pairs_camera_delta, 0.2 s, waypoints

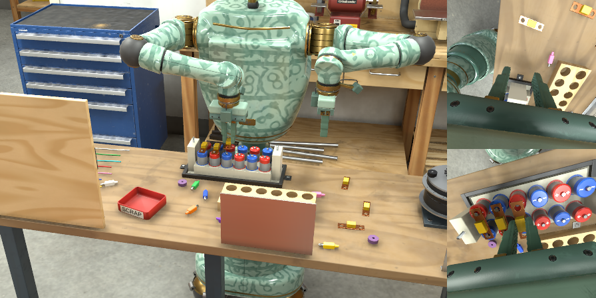R 16 -31 1695, 1 87 48, 98 10 -20, 15. L 303 -59 1626, 1 87 49, -22 48 -85, 38. Base. Camera 917, -1 -87 -49

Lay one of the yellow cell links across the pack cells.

R: position x=+0 y=+8 z=+4 grip=-15 | L: position x=+0 y=+0 z=+0
